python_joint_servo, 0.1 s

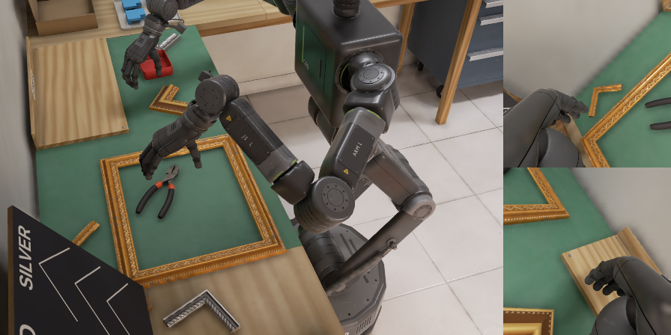R joints 63 75 -64 105 83 -53 -2, 472 -341 107, 0 0 -100, 87 50 0, 78, tips 15 0 124, 21 94 125, 4 93 125, -12 94 122, -28 96 107. L joints 71 48 -45 112 62 -95 38, 491 219 245, 0 0 -100, -98 18 0, 92, tips 15 6 124, 21 -101 126, 4 -101 125, -12 -101 122, -28 -101 104. Torso joints 316. Base. Camera 603 1154 1109, -22 -70 -69, -95 30 0
right.servo_j([1.101, 1.301, -1.121, 1.832, 1.455, -0.930, -0.026])
right.gripper.move(0.078)
right.move_thumb(0.015, 0.000, 0.124)
right.move_index(0.021, 0.094, 0.125)
right.move_middle(0.004, 0.093, 0.125)
right.move_ring(-0.012, 0.094, 0.122)
right.move_little(-0.028, 0.096, 0.107)
left.servo_j([1.243, 0.846, -0.786, 1.955, 1.076, -1.651, 0.669])
left.gripper.move(0.092)
left.move_thumb(0.015, 0.006, 0.124)
left.move_index(0.021, -0.101, 0.126)
left.move_middle(0.004, -0.101, 0.125)
left.move_ring(-0.012, -0.101, 0.122)
left.move_little(-0.028, -0.101, 0.104)
torso.move(0.316)
base.move(0.000, 0.000, 0.000)

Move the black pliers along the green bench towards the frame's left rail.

right.gripper.move(0.070)
right.move_thumb(0.015, 0.002, 0.124)
right.move_index(0.021, 0.093, 0.125)
right.move_middle(0.004, 0.092, 0.125)
right.move_ring(-0.012, 0.093, 0.122)
right.move_little(-0.028, 0.095, 0.107)
left.servo_j([1.155, 0.784, -0.844, 1.965, 0.992, -1.547, 0.646])
left.move_index(0.021, -0.101, 0.125)
left.move_ring(-0.013, -0.102, 0.122)
